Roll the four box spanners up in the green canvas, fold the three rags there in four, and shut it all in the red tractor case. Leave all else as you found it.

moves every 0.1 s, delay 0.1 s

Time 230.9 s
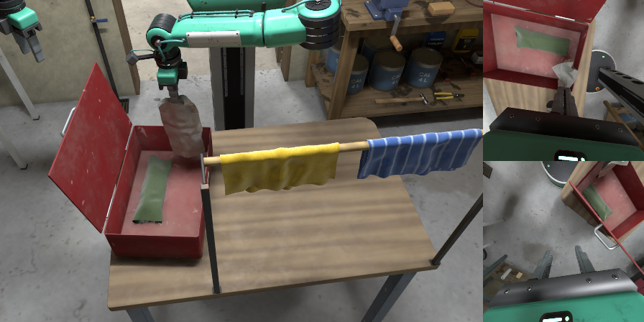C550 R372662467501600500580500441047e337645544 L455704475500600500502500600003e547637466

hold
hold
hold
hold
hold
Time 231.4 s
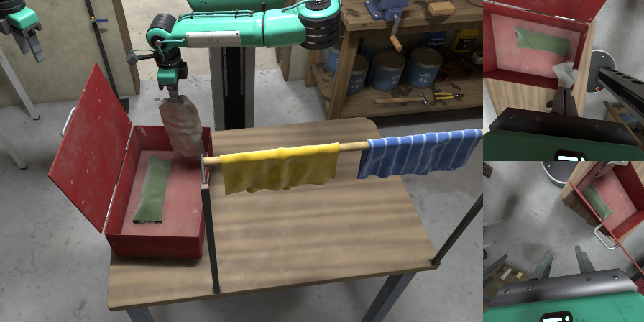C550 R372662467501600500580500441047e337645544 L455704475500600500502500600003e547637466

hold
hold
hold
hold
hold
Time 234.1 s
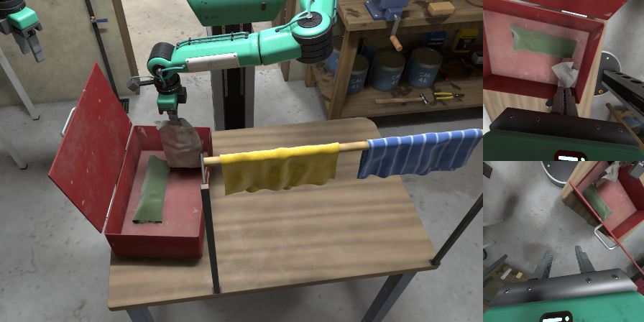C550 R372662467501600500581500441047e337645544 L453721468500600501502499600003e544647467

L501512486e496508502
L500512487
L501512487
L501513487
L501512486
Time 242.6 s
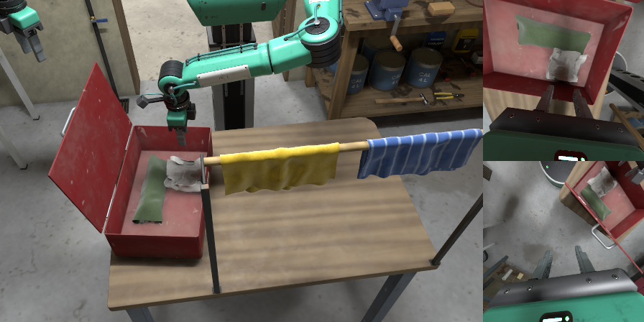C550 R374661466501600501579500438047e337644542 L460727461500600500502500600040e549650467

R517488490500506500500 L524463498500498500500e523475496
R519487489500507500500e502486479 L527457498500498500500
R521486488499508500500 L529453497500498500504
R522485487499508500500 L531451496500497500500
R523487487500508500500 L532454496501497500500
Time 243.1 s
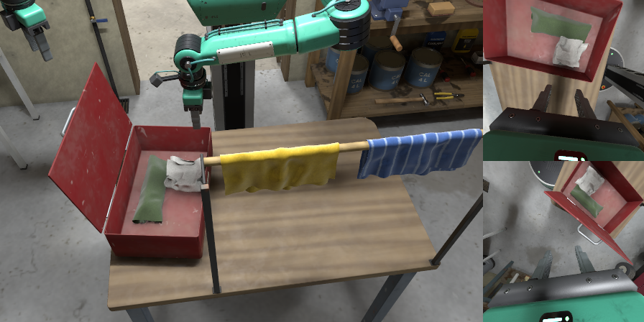C550 R384655459501600500571500429047e338637532 L473706459499600500498500600048e563636465

R526487485500508500500 L532454494501497500500
R529488484500509500500 L533456492500498499503
R533489483500509500500 L535458489500498499500
R537490482500509500503 L537459487500498500500
R541492481499510500500e516476465 L539462485501498500500
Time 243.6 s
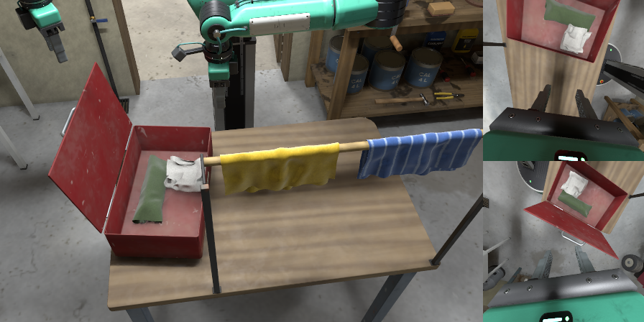C550 R399649450500600501558500419049e342628517 L491683453500600500493500600051e581624468

R544493480499510500500e519475464 L540464484501497500503
R545493479500510500500e521477463 L540465482500497500500
R546494479500510500503e525477462 L541465482500498500500
R547494479499511499500 L540465482500498500500
R546493479499511499500 L539466481500498499500e521485513
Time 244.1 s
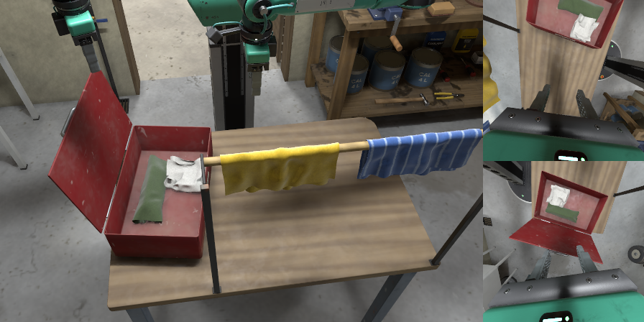C550 R422646438500600501542501409053e352615498 L512664443499600500489499599054e598616475

R546494479500510500500 L537469479500498499500
R545494478500509500503 L535472475500498500500
R545495477499508500500 L531477472
R544496477499507500500e537485470 L529481468500499500500
R542497477499505500500e537487473 L525485465
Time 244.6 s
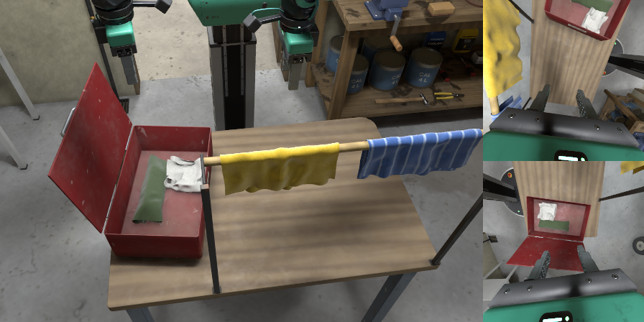C550 R444644427500600501527501404056e370605480 L528650431499600501486499599054e606611480

R541497477499504499500e539490473 L522488463
R540498476499503499500e540494474 L519491462
R539499476500502500500e542494476 L518492462
R539499475500502500500 L516495464
R540498475499502500500 L514497465
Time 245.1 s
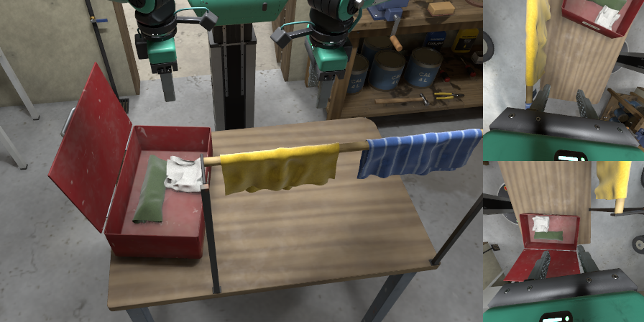C550 R467643412500600501519501402056e390600467 L541644409499600501486499599054e601609478

R539499476499502500500 L511499469
R538499477 L508500473
R535499477499501499500 L505502478e476500492
R531500477499502499500 L502502484
R526501478 L501501489
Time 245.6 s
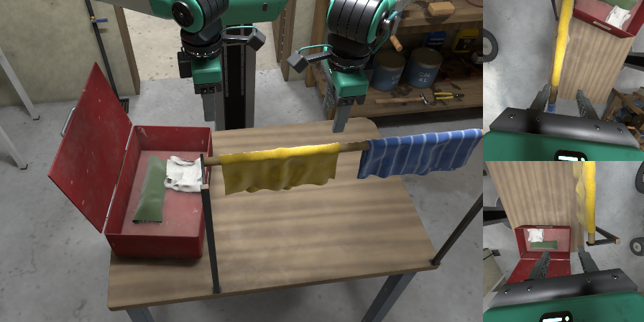C550 R487643398500600501516501401056e413599457 L546645393499600501486499599054e590610474

R522501479 L501501493
R517502481 L500501497
R513502483499500500500
R509502486
R507502489
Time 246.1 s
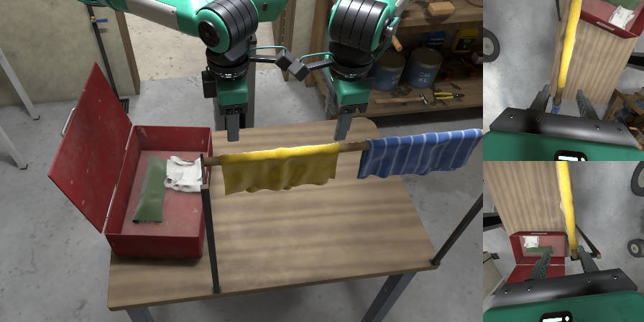C550 R497645387500600501515501401056e431602454 L546646390500600501486499599054e586610472

R504501493
R503500496
R501499498
L500499502
hold
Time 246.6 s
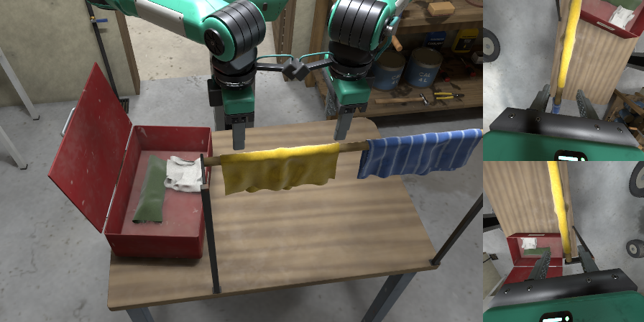C550 R499645383500600500515500401056e437603453 L546646390500600501486499599054e586610472

hold
hold
hold
R499499503 L499499503
R498499503
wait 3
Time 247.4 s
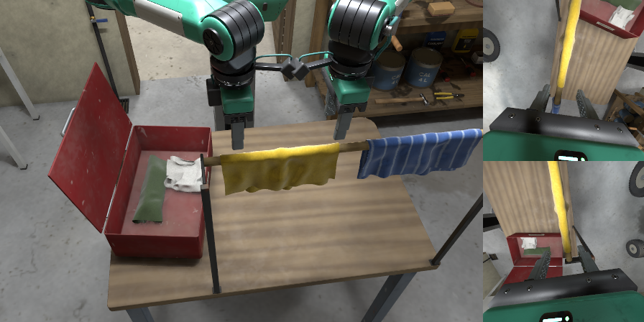C550 R499645383500600500515500401056e436603453 L546645390500600501486499599054e586610473

R500503501500500501497 L499502501
R499506501 L498505500500500500492
R498511500500500500493 L497511499
R497515499 L497515498499500500494
R497518499500500500495 L496518498
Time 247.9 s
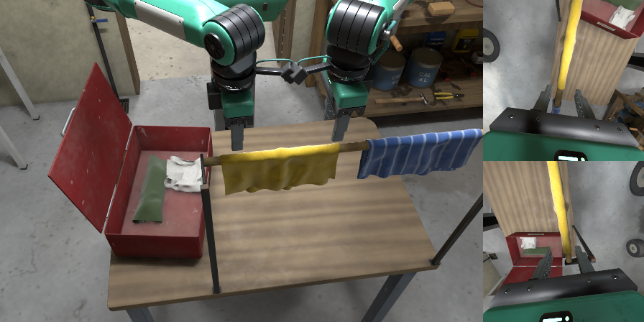C550 R498648383500600500515500401046e436604452 L545648390500600501486499599046e586611472

R498517499500500500494 L498518499
R499517501 L498516500500500500500
R499516502 L500515501500500500497
R499514502 L500515502
R500513501 L500514502
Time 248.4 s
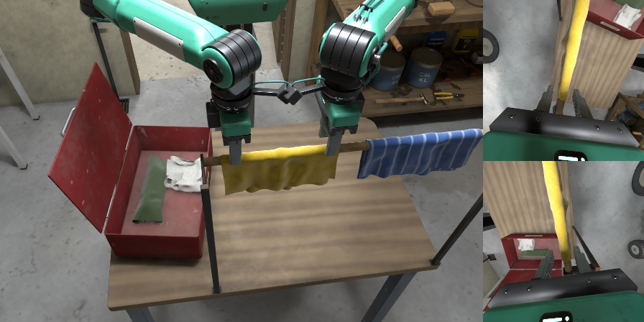C550 R498658382500600500515500401040e434609451 L544657388500600500486500599038e586616471

R501511502 L500511502e496505497
R500507502500500500497 L500507502e495503497
Le495501498
L500500502
hold
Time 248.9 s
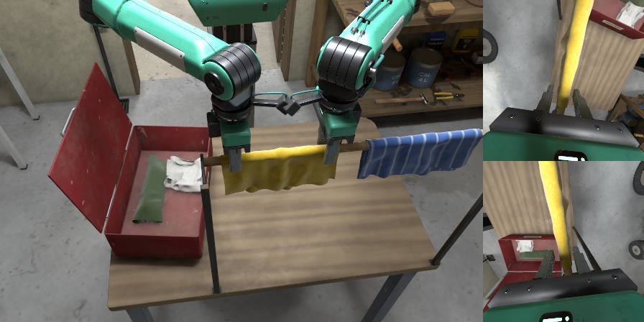C550 R498663382500600500515500401037e433611450 L544663388500600500486500599038e588618471

hold
hold
R500499501499500500497 L500499502500500500497
R500499502499500500496
R500499502500500500497 L500499502500500500497
hold
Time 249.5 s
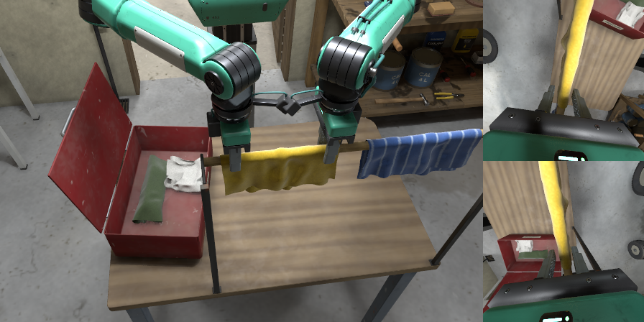C550 R498663382500600500515500401033e433611450 L544663388500600500486500599035e588618471

R500499502500500500497 L500499502500500500497
hold
L500499502500500500497
hold
R500499502500500500497 L500499502500500500497
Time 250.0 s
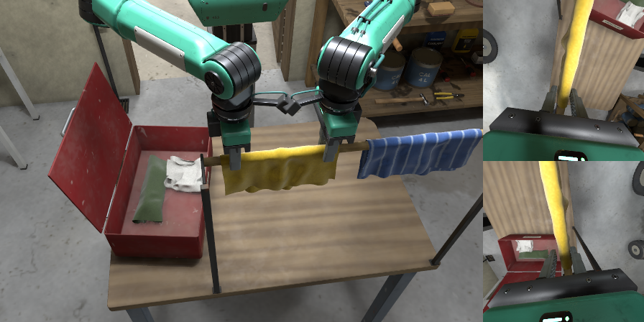C550 R498663382500600500515500401028e433611450 L544663388500600500486500599027e588618471

hold
R500499502500500500497 L500499502500500500497
hold
R499499503500500500497 L500499501499499500497
hold
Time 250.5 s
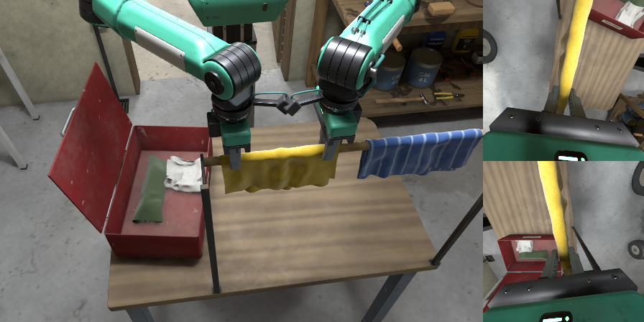C550 R498663382500600500515500401022e433611450 L544663389500600501486499599021e588618471

hold
hold
hold
hold
R500498504501500500497 L500498501
R500497503 L500497502
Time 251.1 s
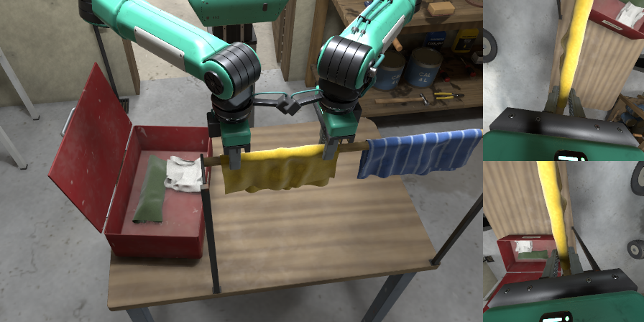C550 R498663382500600499515499401020e433611450 L544663389500600501485499599020e588618471

R500496503 L500496502
R499495503 L500495502
R499494503 L500494502
R499494503
R500494503 L499495502500500500500
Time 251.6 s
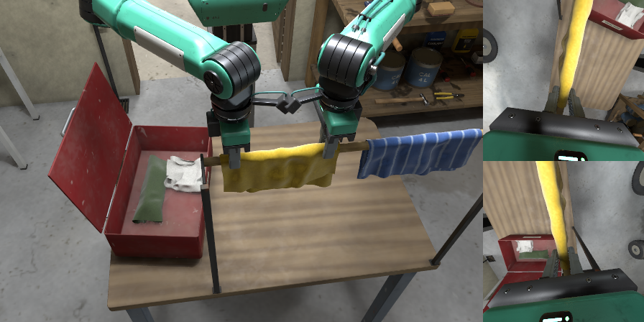C550 R498662382500600500514500401020e433611451 L544662389500600500485500599020e588618471

R500494503 L499495502
L500494502
R500495503 L500495502
R500495503 L500495502
R500494503 L500497502500500500497
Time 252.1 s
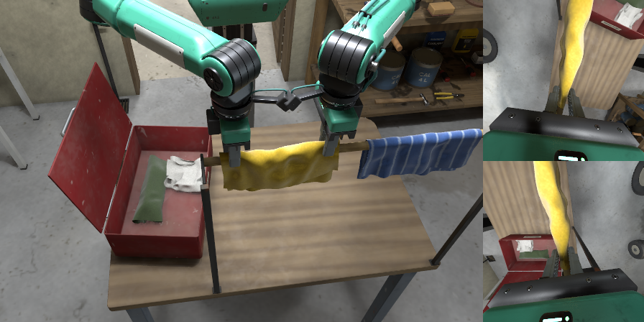C550 R498660382500600500514500401019e434610451 L544660389500600501485499599019e587617471

R499497503500500500497 L500497502
R499497503 L500497502500500500497
R499498502500500500497 L500497502
R500497502 L500497502499500500497
R500497502500500500497 L500496502
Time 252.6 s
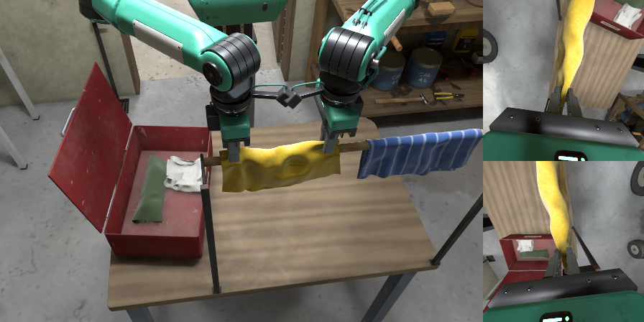C550 R498659382500600500514500401013e434609451 L544659389500600501486499599011e587616471

R500496502 L500496502500500500497
R500497502500500500497 L500496502
R500497502 L500497502500500500497
R499497502500500500497 L500497502
R500496502 L500498502
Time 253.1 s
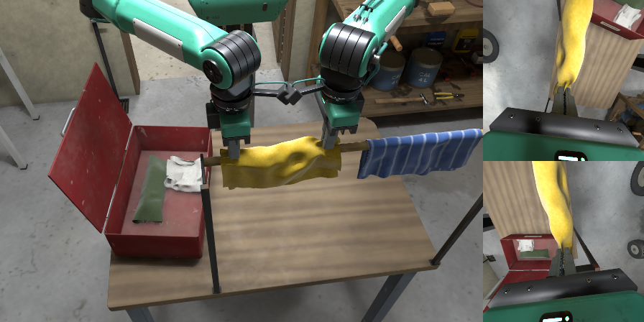C550 R498657382500600500514500401002e434609451 L544657389500600500486500599002e587616471

hold
hold
R499500500
R499500501500500500508
L500499502
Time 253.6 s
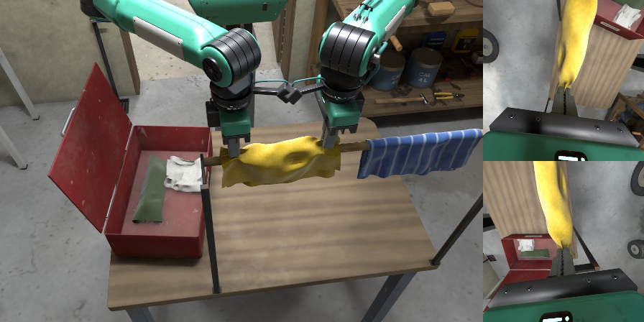C550 R498656382500600500514500401002e434609451 L544657389500600500486500599002e586615471

hold
hold
hold
hold
hold
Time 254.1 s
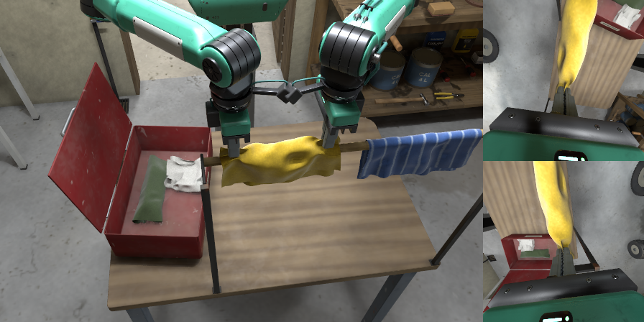C550 R498657382500600500514500401002e434609451 L544657389500600500486500599002e587615471

hold
hold
hold
R500499501500500500492 L500499502500500500497
R500498501 L500498502
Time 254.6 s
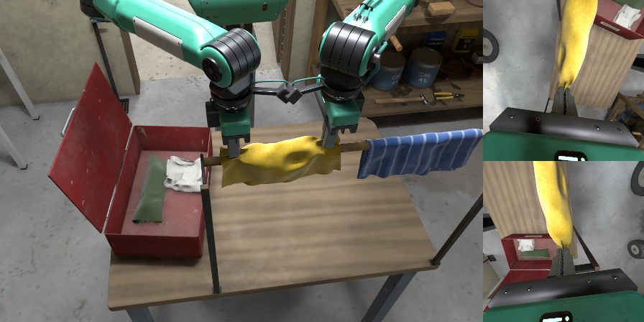C550 R498657382500600500514500401002e434609451 L544657389500600500486500599002e587615471

R500497502 L500497502
R500496502 L500496501
R499493502 L500493502
R499489502 L500489503
R499484503 L500484504
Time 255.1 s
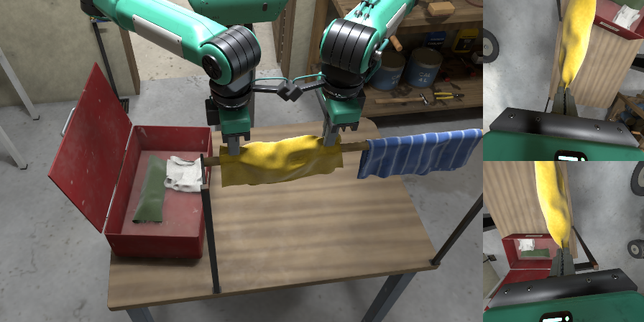C550 R498655382500600500514500401002e435608451 L544654389500600500486500599002e586615471

R500480504 L500480504
R499475504 L500475504
R498472505 L500472505
R498471507e509486505 L500472507
R498473510500500501500 L500473510
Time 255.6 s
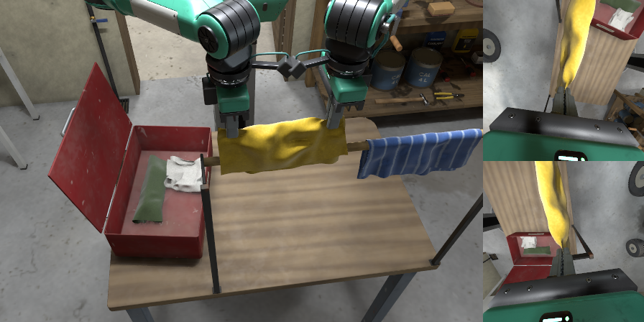C550 R497643383501600500514500401002e436603453 L544643390500600500486500599002e584610472

R497475514 L500475514e499486504
R497479518 L499478519
R496483523 L498483524
R495488527 L497488527
R495493531 L496493530
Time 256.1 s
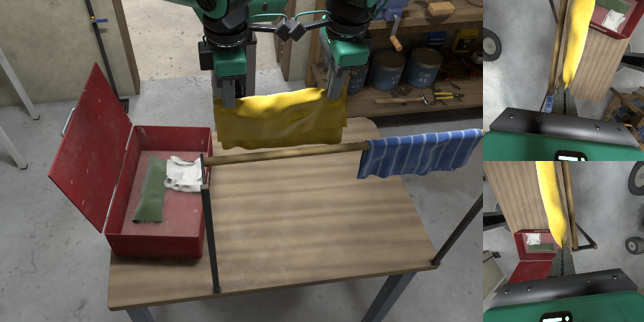C550 R496632391500600500514500401002e432595456 L544632398500600500486500599002e588603475

R495497533 L495497532e520493511
R495501534 L496501534e520489512
R494504535 L496504535e521494512
R494507535 L495507535e520501509
R495508534 L495509534e518504507
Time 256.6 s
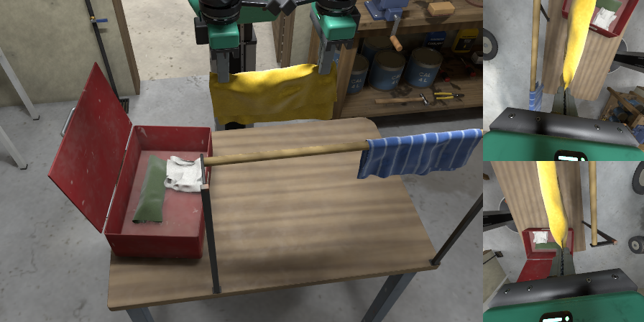C550 R493632409500600500514500401002e418593459 L541632415500600500486500599002e601599482

R496510534 L495510534e517505507
R495512533 L496512533e516506507
R495514532 L496513532e514506506
R495514531 L496514531e513507505
R496512528 L496513528e510505504
